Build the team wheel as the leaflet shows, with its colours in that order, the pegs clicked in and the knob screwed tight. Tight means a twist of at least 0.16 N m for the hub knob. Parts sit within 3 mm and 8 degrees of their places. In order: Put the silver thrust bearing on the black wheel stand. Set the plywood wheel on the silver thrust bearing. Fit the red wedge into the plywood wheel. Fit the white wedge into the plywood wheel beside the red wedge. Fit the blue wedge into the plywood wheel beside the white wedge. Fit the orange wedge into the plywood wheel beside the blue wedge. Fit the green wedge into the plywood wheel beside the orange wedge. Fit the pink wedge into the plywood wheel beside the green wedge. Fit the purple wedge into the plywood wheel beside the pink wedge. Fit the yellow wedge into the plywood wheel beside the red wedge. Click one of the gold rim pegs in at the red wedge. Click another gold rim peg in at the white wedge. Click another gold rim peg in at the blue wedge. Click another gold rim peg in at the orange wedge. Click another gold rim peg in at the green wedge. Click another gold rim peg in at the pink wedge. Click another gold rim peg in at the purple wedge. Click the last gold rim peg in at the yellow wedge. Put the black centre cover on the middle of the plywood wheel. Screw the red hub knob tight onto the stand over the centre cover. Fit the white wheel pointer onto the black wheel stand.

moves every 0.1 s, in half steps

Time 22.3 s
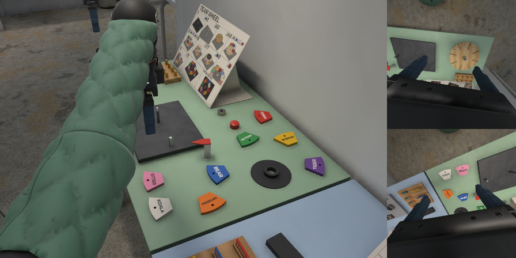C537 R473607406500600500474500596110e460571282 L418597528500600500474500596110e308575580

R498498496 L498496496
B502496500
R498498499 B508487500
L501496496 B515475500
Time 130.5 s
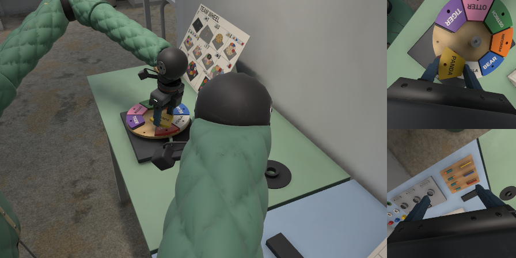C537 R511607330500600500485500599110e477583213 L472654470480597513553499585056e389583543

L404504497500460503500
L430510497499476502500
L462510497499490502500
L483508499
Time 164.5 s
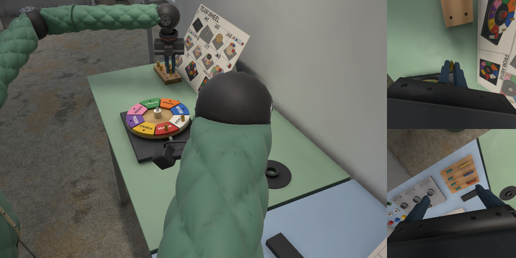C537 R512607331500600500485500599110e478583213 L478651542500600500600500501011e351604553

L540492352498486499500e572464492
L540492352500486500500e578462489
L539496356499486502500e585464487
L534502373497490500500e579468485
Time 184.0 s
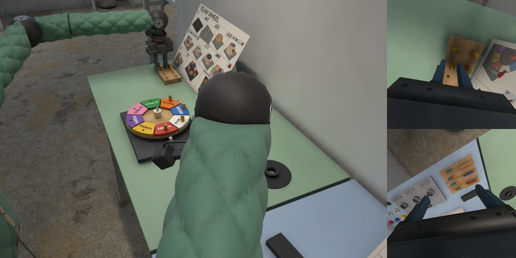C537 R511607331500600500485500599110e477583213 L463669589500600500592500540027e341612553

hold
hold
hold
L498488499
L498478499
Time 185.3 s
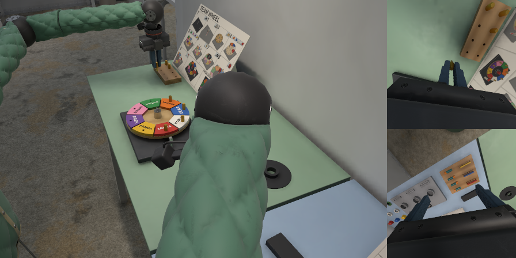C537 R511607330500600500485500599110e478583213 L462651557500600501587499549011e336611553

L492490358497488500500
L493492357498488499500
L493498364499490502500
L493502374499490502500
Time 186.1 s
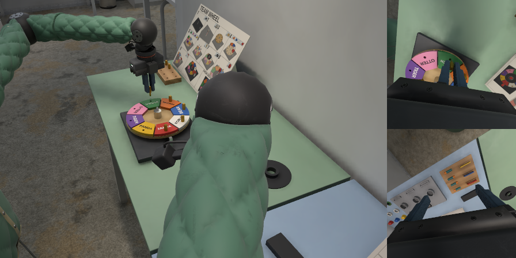C537 R511607331500600500485500599110e478583213 L460653513500600500581500559011e340609553

L499504492
L500498497
hold
hold
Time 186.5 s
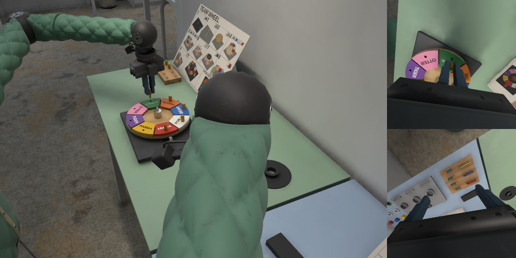C537 R511607331500600500485500599110e478583213 L460654512500600499581500559011e341608553

L500504497
L500510497
L498510499
L498506499
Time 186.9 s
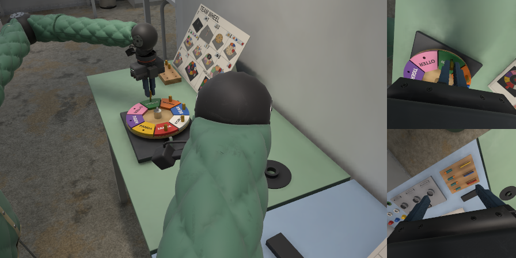C537 R511607331500600500485500599110e478583213 L460656512500600500581500559011e341609553

L498506499
L500508497
L500508497
L497504498
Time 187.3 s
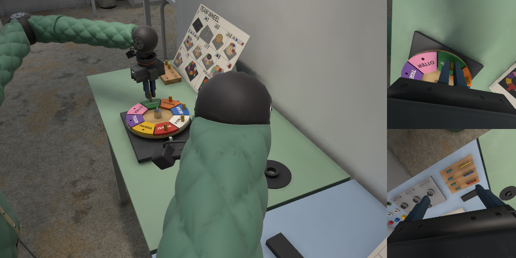C537 R511607331500600500485500599110e478583213 L460658512500600500581500559011e341609553

L497500498
hold
hold
L500506497
L500514497
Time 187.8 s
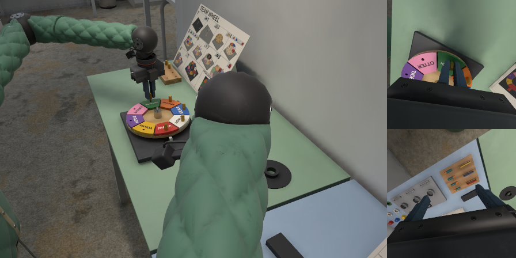C537 R511607331500600500485500599110e478583213 L460659512500600500581500559011e340609553

L498516499
L498512499
L498512499
L498512499
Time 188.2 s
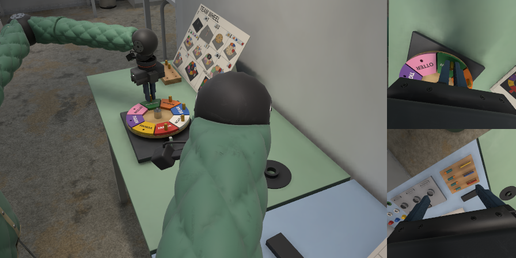C537 R511607330500600500485500599110e478583213 L460661512500600500581500559011e340610553

hold
hold
L498498499
L497494498
hold
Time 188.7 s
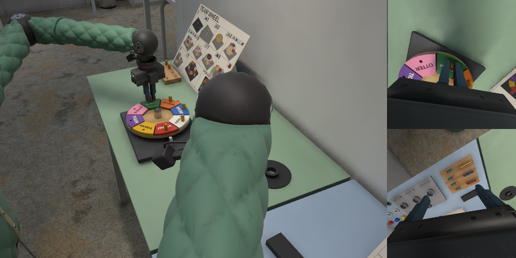C537 R512607331500600500485500599110e478583213 L460661512500600499581500559011e340610553

hold
hold
L497496498502500501517
hold
hold
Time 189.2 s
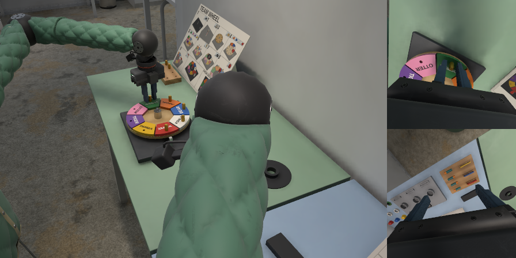C537 R511607330500600500485500599110e478583213 L460661512500600500581500559028e340610553

hold
L500490497
L500478497
L502458511
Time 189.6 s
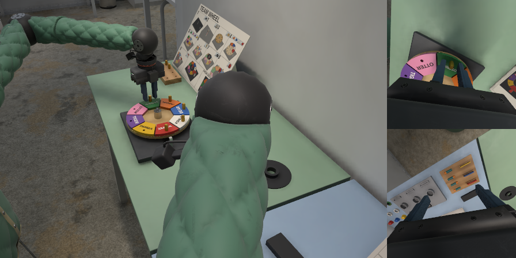C537 R511607331500600500485500599110e478583213 L460659512500600500581500559028e341610553

L503438535
L510438570501498498500
L516460608e498490499
L521486631500498500500
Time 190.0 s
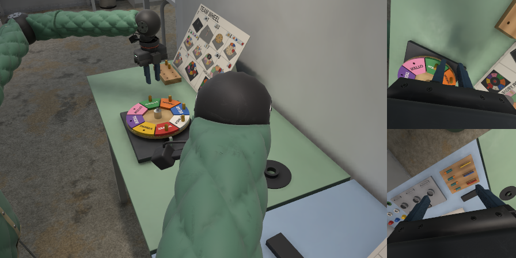C537 R511607330500600500485500599110e478583213 L462650529500600500580500559028e339609553

L520498639500498500500
L519506637
L520508639503496500500
L522508640503496500500e534484501
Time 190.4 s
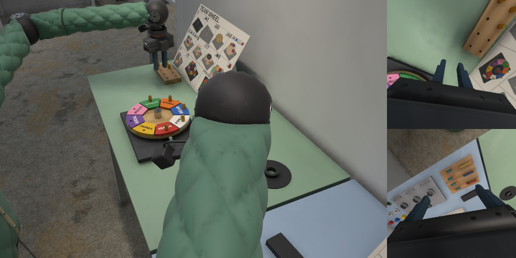C537 R511607331500600500485500599110e478583213 L467651558500600499579500561028e340609553

L520510639e544480501
L521512631503498500500e546478500
L518518619
L515518596
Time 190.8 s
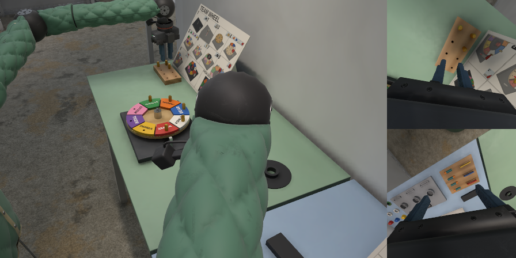C537 R511607331500600500485500599110e478583213 L471655585500600499578501562028e347606553

L510522573
L506518542
L502510517
L500504503
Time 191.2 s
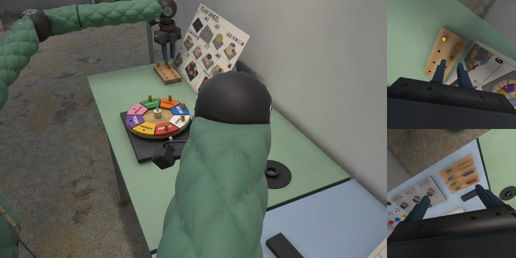C537 R511607331500600500485500599110e477583213 L472659593500600500578500562028e351606553

hold
hold
hold
L500502497
L500510497
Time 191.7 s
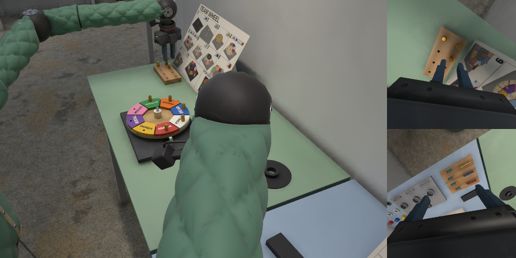C537 R511607331500600500485500599110e477583213 L472659593500600500578500562028e351606553

L498524499
L498532499
L498532496
L498526496
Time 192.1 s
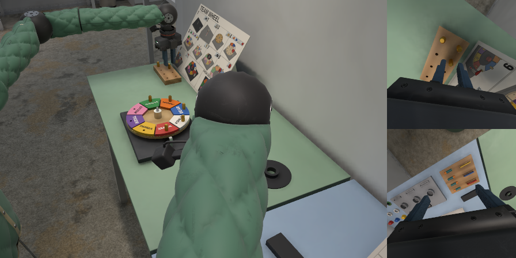C537 R511607331500600500485500599110e477583213 L472666593500600500578500562028e351608553

L498516499
L498506499
hold
hold
L500496497500500500472
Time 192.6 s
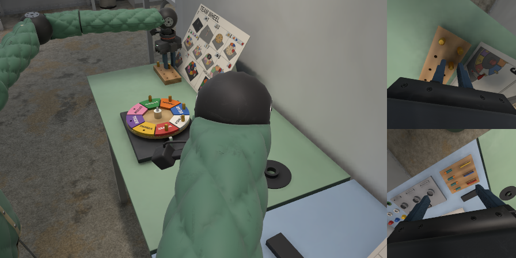C537 R511607331500600500485500599110e477583213 L472669593500600500578500562028e351609553

hold
hold
hold
hold
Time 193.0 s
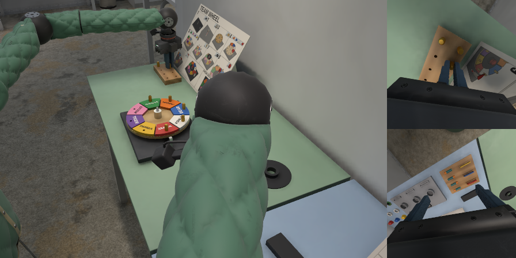C537 R511607331500600500485500599110e477583213 L472669593500600500578500562011e352608553

hold
L497494498
L497484498e516490499
L496468495500498500500e516486499
L495438481500496500500e504486498
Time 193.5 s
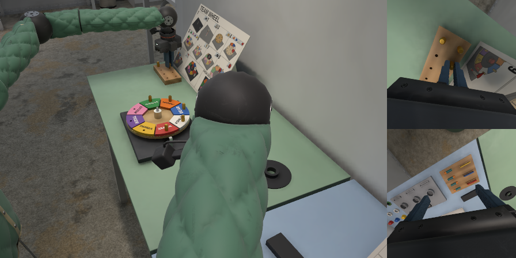C537 R511607331500600500485500599110e477583213 L472666593500600500578500562011e351607553

L489418459500494500500e494484498
L477424417500490500500
L465448381500484500500
L459474363500480500500
